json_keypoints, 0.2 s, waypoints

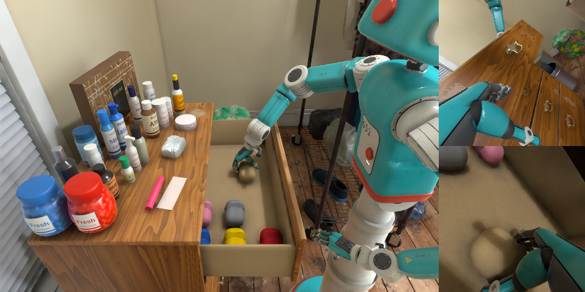R 361 -214 29, -24 10 -97, 97 -2 -24, 61, tips 11 -13 79, 14 58 83, 3 59 83, -8 58 80, -18 64 70. L 156 93 20, 34 -37 -87, -59 63 -50, 63, tips 10 8 81, 14 -69 82, 3 -70 83, -8 -70 80, -19 -69 68. Camera 400 563 699, 5 -81 -58, -100 -3 -5
{"right": {"points": [389.4, -226.1, 144.5, 321.5, -212.9, 38.4, 400.4, -214.3, 18.8], "thumb": [11.0, -12.7, 78.6], "index": [13.7, 58.2, 82.9], "middle": [2.6, 59.0, 82.9], "ring": [-8.3, 58.2, 80.4], "little": [-17.9, 64.3, 69.8]}, "left": {"points": [114.8, 136.6, 123.3, 131.3, 119.0, -1.4, 180.3, 66.1, 40.4], "thumb": [9.9, 7.6, 81.3], "index": [13.9, -69.5, 82.1], "middle": [2.7, -69.8, 82.7], "ring": [-8.3, -70.2, 80.2], "little": [-18.6, -68.7, 67.6]}}

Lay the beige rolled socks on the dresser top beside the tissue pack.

{"right": {"points": [389.3, -225.6, 148.4, 347.7, -212.8, 35.7, 373.8, -213.2, 29.3], "thumb": [11.9, 25.4, 80.5], "index": [13.2, 35.7, 79.4], "middle": [2.6, 46.4, 80.4], "ring": [-7.8, 51.2, 79.9], "little": [-17.9, 61.2, 70.9]}, "left": {"points": [115.0, 136.7, 123.3, 131.4, 119.0, -1.5, 180.5, 66.1, 40.3]}}
